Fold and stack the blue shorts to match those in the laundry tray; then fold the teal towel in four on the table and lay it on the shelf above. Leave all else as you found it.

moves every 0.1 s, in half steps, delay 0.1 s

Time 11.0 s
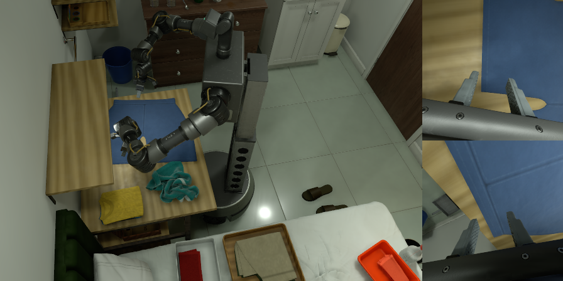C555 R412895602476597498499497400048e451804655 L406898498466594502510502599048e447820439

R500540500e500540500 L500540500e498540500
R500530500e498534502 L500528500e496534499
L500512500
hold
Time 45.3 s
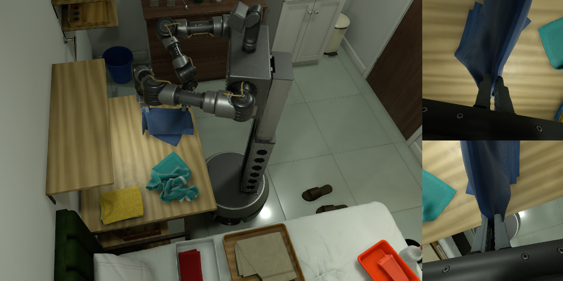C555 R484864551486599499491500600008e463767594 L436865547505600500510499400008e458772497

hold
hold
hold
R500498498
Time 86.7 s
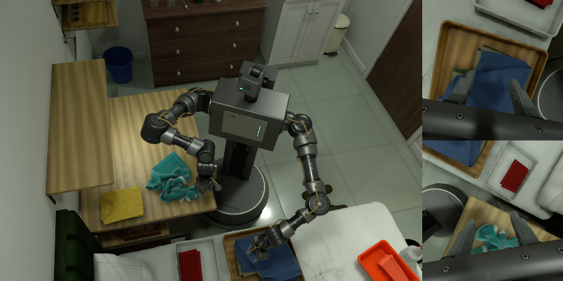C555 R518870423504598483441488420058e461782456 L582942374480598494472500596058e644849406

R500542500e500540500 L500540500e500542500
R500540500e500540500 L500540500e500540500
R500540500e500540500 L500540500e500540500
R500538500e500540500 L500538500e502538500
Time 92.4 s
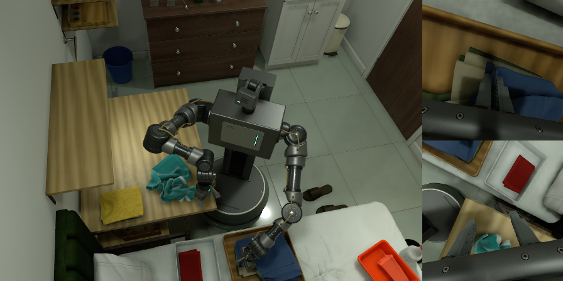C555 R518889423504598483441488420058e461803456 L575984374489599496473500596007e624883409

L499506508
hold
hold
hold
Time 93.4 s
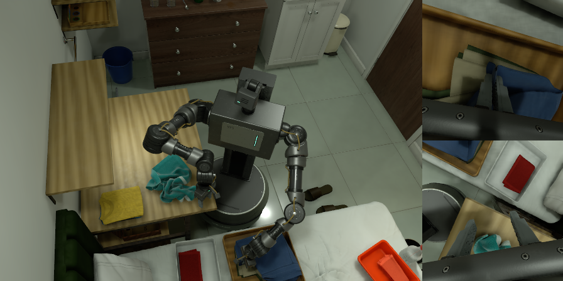C555 R518889423504598483441488420058e461803456 L576981376488599497473500596005e626882409

L512438510500504500500
L512438512500504500500
L512440512500506500500
L512440512500508498500
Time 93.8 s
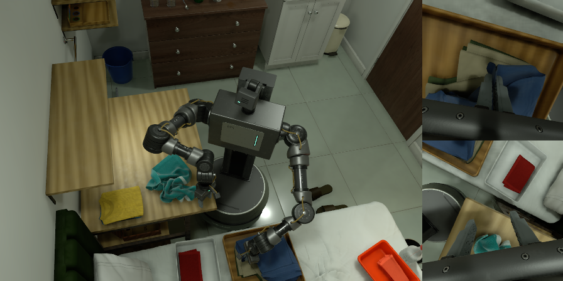C555 R518889423504598483441488420058e461803456 L578969378488599497475500597005e635876407

L514440515500508498500
L512440514500508498500
L512440514500508498500e522460492
L511442516500508498500e518458491
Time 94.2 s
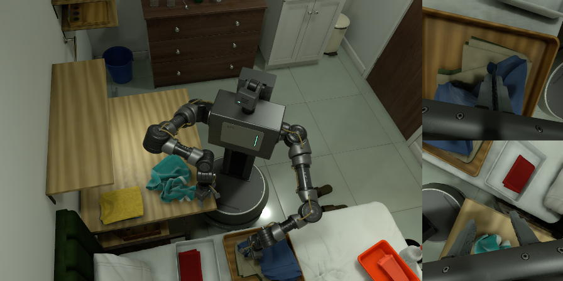C555 R518889423504598483441488420058e461803456 L581957381489599497481501598005e641870405

L511442518500508498500e520448491
L511440518500508498500e516444491
L511440518500508498500e512434490
L511444518500508498500e513444494
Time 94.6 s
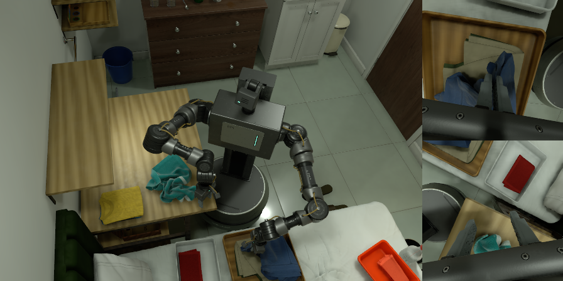C555 R518889423504598483441488420058e461802456 L584945384490599497486502599005e645860403

L509454516500506498500e511458498
L506466511500504498500e508468499
L503484507e500478498
hold
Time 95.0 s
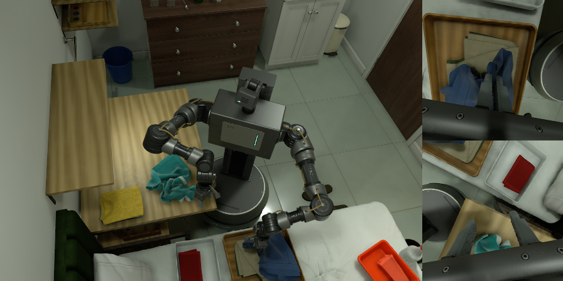C555 R518889423504598483441488420058e461802456 L585936387491600497490502599005e648849402

L500498500
hold
hold
hold
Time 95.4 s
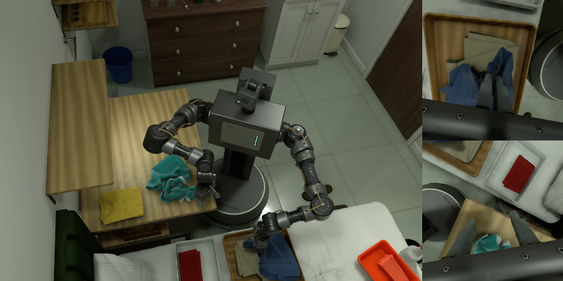C555 R518889423504598483441488420058e461802456 L586936387491600497490502600005e647849402

hold
hold
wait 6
R500496502 L500496500
R500490502e500490500 L500490500e500490500
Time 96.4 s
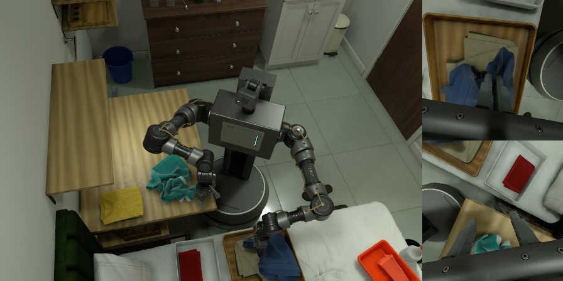C555 R518889423504598483441488420058e461802456 L585936387491600497490502600005e647849402

R500482500e500482500 L500480500e500480500
R500474500e500474498 L500472500e500474500
R500468500e500468500 L500468502e500468500
R500460500e500460500 L500460500e500460500
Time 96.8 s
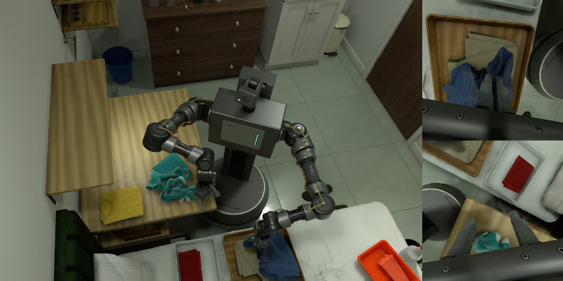C555 R518884423504598483441488420058e461797456 L585931387491600497490502599005e647844402

R500454500e500456500 L500454500e500454500
R500448502e500450502 L500446500e500450500
R500442502e499448504 L500442502e502448500
R500448500e500450502 L500446502e500450500
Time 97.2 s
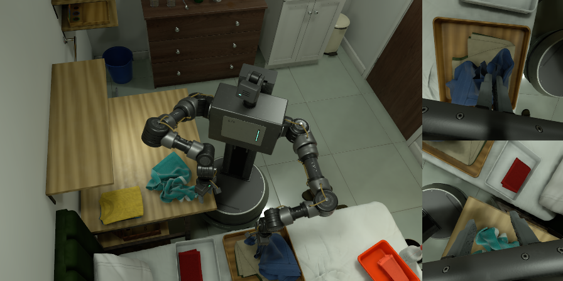C555 R518873423504598483441488420058e461787457 L585920387491600497490502599005e648834402

R500452500e500454500 L500452500e500452500
R500458500e500456498 L500456500e500456500
R500454500e500454500 L500452500e500454500
R500454502e500454500 L500452500e500452500
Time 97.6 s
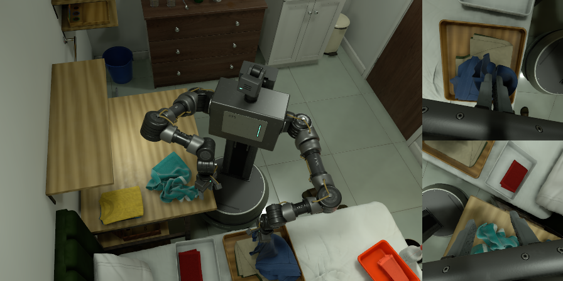C555 R518864423504598483441488420058e461778457 L585910387491600497490502600005e648824402

R502452502e500454500 L500452500e500452500
R500454500e500454500 L500456500e500454500
R500454500e500454500 L500454500e500454500
R500458500e500456500 L500456500e500456500
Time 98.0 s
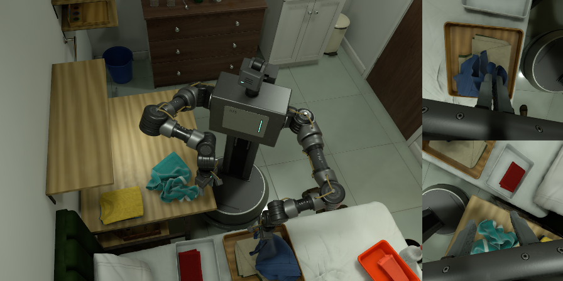C555 R518854423504598483441488420058e461768457 L586901387491600497490502600005e648815402

R500456500e500456500 L498454502e500456500
R500456502e500456500 L500456502e500456500
R500456502e500456500 L500456500e500456500
R500458502e500458500 L500456500e500456500
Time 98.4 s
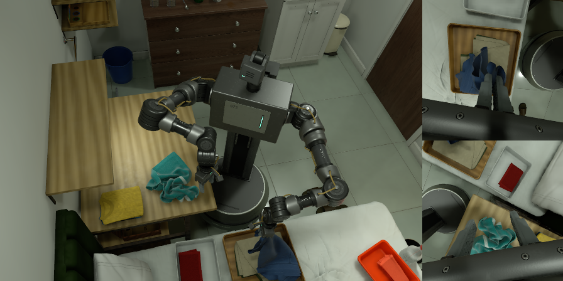C555 R518845423504598483441488420058e461759457 L585892387491600497490502600005e648806402

R500458500e500460500 L500458500e500458500
R500458500e500460500 L500458500e500458500
R500458500e500458500 L500456500e500458500
R500460500e500458500 L500456502e500458500
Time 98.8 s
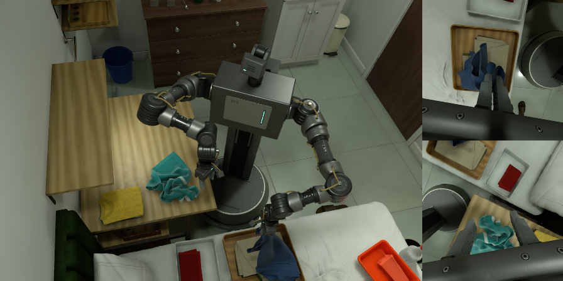C555 R518836423504598483441488420058e461750457 L585884387491600497490502600005e648797402

R500460502e500460500 L500458502e500460500
R500460502e500460500 L500460500e500460500
R500460500e500460498 L500460500e500460500
R500454500e500456500 L500454500e500454500
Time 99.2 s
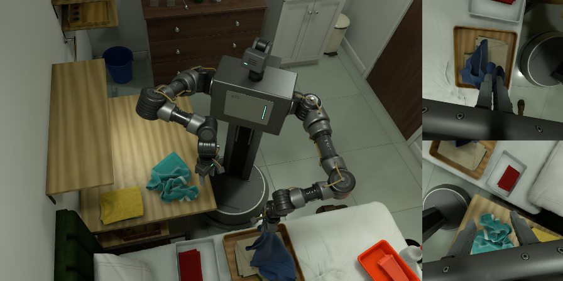C555 R518828423504598483441488420058e461742457 L585875387491600497490502600005e648789402

R500456500e500456500 L500454500e500454500
R500458502e500458500 L500456502e500456500
R500460502e500460500 L500458502e500458500
R500458500e500460500 L500458500e500460500
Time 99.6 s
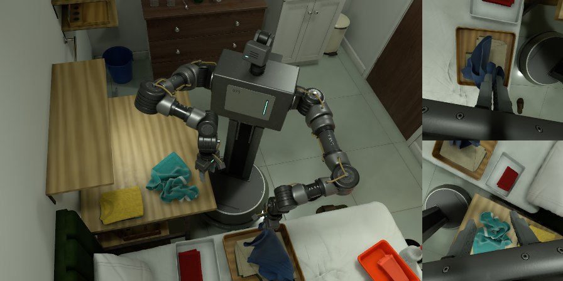C555 R518820423504598483441488420058e461735457 L585867387491600497490502600005e648782402

R500460500e500460500 L500458500e500460500
R500458500e500458500 L500458500e500458500
R500458502e500458500 L500456502e500456500
R500458502e500458500 L500456502e500458500
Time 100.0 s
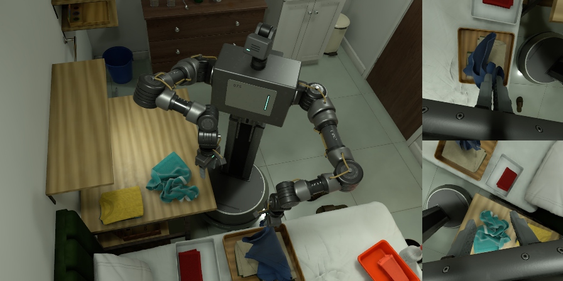C555 R518811423504598483441488420058e461725457 L585858387491600497490502600005e648771402

R500458502e500458500 L500456502e500458500
R500458500e500458500 L500458500e500458500
R500462500e500462498 L500462500e500460500
R500470500e501466496 L500468500e498464500
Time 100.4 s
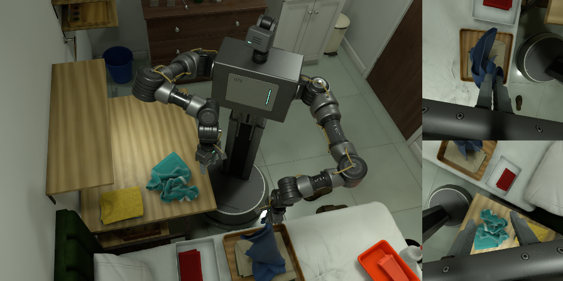C555 R518802423504598483441488420058e461716457 L585850387491600497490502600005e648763402

R500478502e501474496 L500476502e498472500
R500484502e500484498 L500482502
Re500492500
hold
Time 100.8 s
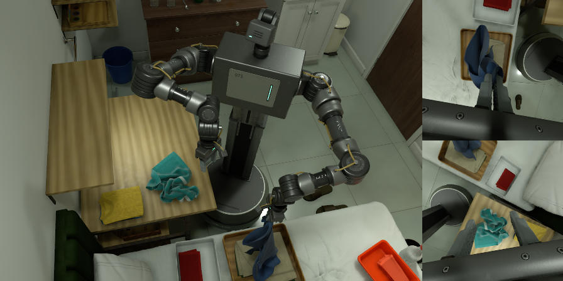C555 R518799423504598483441488420058e461713456 L585846387491600497490502600005e647759402

hold
R500498500
R500498500500500500503 L500494500
R493498505498500500500 L498478500498502502500e502480498
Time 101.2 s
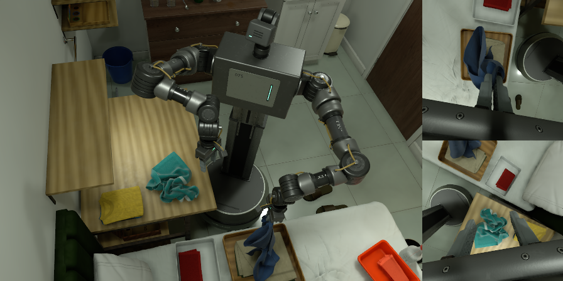C555 R518799423504598483441488420058e461713456 L585846387491600497490502600005e647759402

R483498513496498497504 L498458500495502503500e508458499
R472500519493498495500 L498432500491504506500e522446504
R465500524491496494500 L496414499488504508500e529444507
R460502527491496494500 L496408499488504508500e529444509
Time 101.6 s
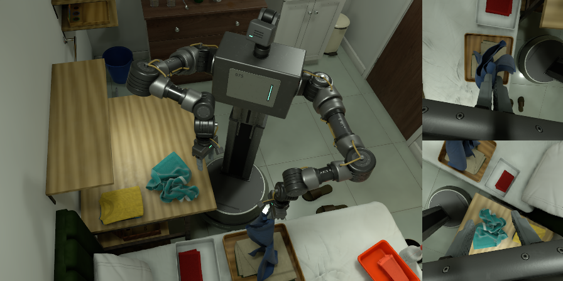C555 R513799426507597479442486420062e454713460 L585834387487599492492507599005e651750403

R463502526491496494503 L494406499488504508500e520428512
R465502522491496492500 L494404499488504508500e522426514
R468506521493496493500 L494406499488504508500e521436516
R470504519491496494500 L494406499488504508500e519442518
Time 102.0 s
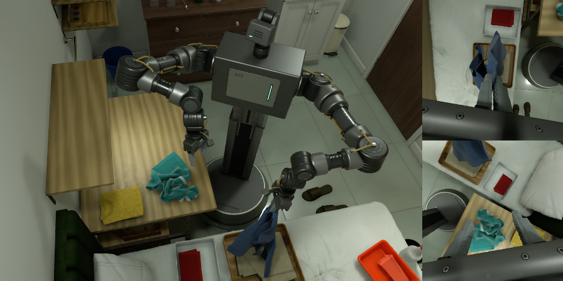C555 R506800431512595473443484419065e442716468 L584815386480597484494515599005e656736405

R472506519491496494503 L494408501488504508500e519442520
R476506518491496494500 L494404501486506508500e520442522
R479506516491496494500 L494404501486506508500e518446524
R483506513491496494500 L494406501488504508500e518450524
